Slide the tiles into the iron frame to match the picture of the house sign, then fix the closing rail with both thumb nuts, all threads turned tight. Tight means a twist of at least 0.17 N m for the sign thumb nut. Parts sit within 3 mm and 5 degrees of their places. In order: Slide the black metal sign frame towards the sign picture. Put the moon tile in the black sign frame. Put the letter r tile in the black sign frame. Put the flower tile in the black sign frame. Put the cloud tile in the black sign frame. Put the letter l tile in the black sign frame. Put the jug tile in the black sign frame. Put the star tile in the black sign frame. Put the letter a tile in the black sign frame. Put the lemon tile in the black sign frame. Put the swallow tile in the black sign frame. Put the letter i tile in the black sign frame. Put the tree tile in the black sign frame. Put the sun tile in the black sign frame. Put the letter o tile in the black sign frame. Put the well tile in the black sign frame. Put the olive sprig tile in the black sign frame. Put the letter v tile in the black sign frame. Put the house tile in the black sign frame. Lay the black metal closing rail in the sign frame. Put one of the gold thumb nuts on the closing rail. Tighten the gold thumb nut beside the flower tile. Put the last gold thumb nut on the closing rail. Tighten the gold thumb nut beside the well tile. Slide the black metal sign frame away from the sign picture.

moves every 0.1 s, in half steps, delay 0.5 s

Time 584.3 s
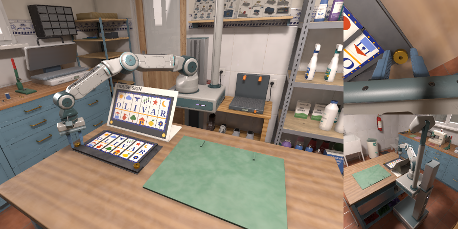C525 R381629440501600500437501422033e441545497

R500500500500458500500
hold
hold
hold
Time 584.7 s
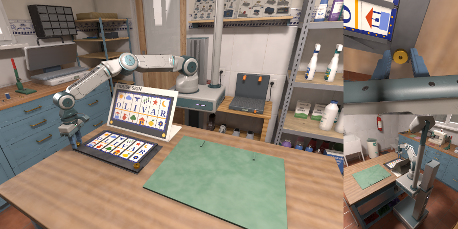C525 R381629439500600501512501401033e440545499

R500500500500524500467
R500500500500552500500
R501500498500586500500e502498501
R501500498500608500500
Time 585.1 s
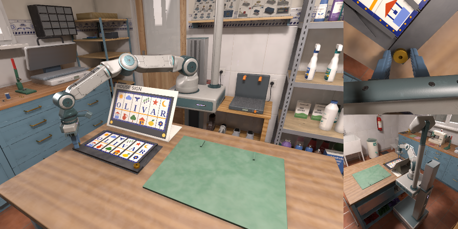C525 R381629439500600501530501405033e440546499

R501500498500620500500
R500500500500624500500
R500500500500624500500
R500500500500624500500
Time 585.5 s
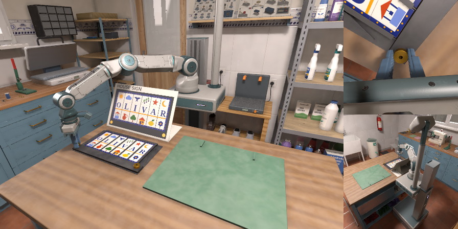C525 R381629439500600501508501400024e440545499

R500500500500624500500
R501500498500624500500
R501500498500624500500
R501500498500624500500
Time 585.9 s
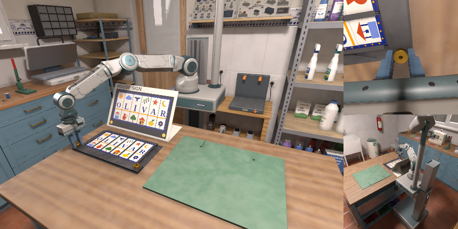C525 R381629439500600500424500435024e441544497

R501500498498624499500
R501500498498624499500
R501500498501624498500
R501500498501624498500
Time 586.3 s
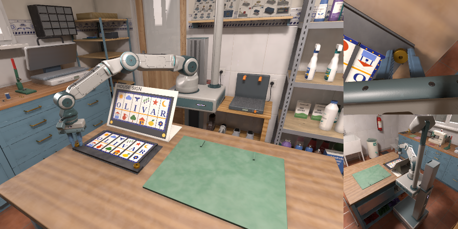C525 R381629439500600500400500504024e443542495

R501500498500624500500
R501500498498624499500
R501500498498624499500
R501500498500624500500
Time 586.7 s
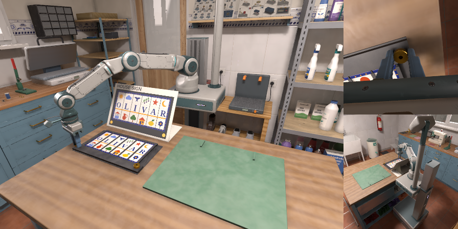C525 R380629439499600500438500579024e445541492

R501500498500624500500e509498493
R501500498500624500500
R501500498498624499500
R501500498500624500500
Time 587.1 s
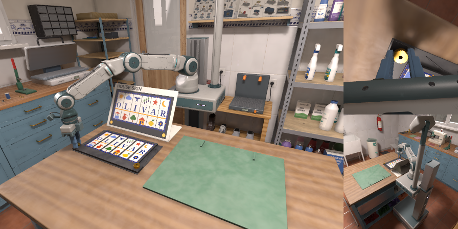C525 R380629440500600500519500598024e447541489

R501500498500624500500
R501500498500620500500
R501500498500602500500
R501500498500576500500
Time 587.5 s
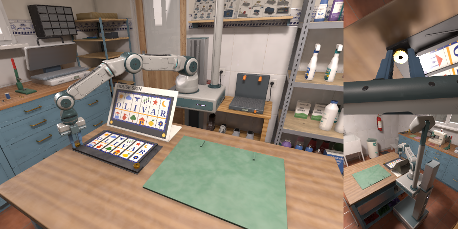C525 R380629440500600500592500540023e448541487

R501500498500542500500
hold
hold
hold
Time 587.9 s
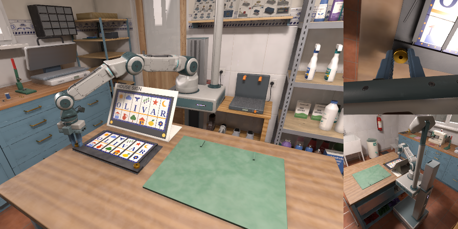C525 R380629440500600501592500461023e450542485

R501500498500474500510
R501500498500446500500
R500500500500414500500
R499500502500392500500
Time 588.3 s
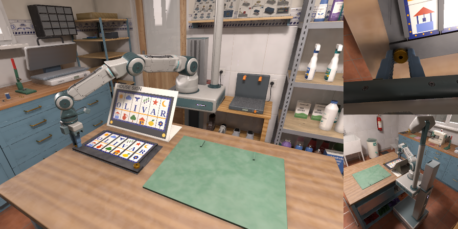C525 R380629440500600501583500444023e450542484

R499500502500378500500
R500500500500376500500
R499500502500376500500
R500500500500376500500
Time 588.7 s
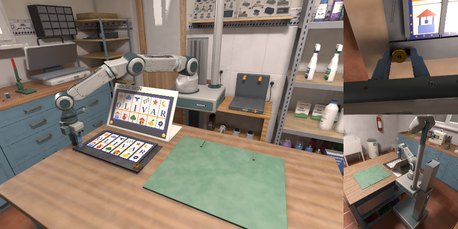C525 R381629439500600501594500465033e450542485

R500498500500376500500
R500498500500376500500
R500500500500376500500e487500521
R500500500500376500500
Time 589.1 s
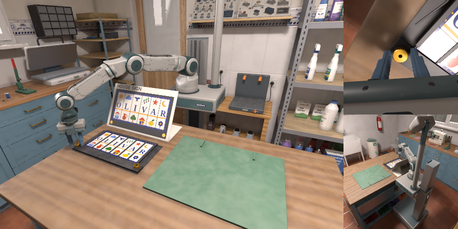C525 R381630439500600501589500546033e448542487

R499500502500376500500
R502500501500376500500
R502500501500376500500
R500500500500376500500
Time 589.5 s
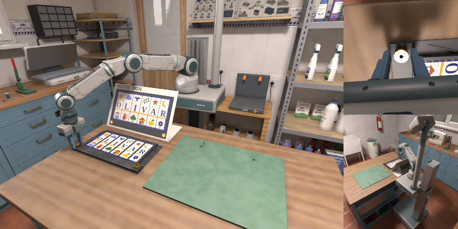C525 R381629439500600500523500597033e446541490

R499500502500376500500
R502500501500376500500
R500500500500376500500
R500500500500376500500
